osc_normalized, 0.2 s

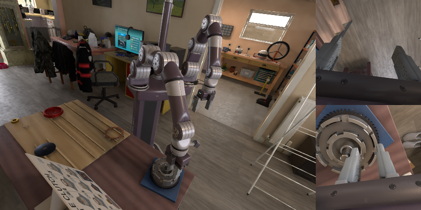R 562 -203 107, 7 1 -100, 98 16 7, 31. L 333 108 238, 0 0 -100, 0 100 0, 94. Base. Camera 841 -518 665, -73 46 -51, 45 88 15

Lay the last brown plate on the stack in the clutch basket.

[-0.078, -0.034, 0.107, 0.000, 0.000, 0.000, 0.34, 0.000, 0.000, 0.000, 0.000, 0.000, 0.000, -1.00, 0.000, 0.000, 0.000]
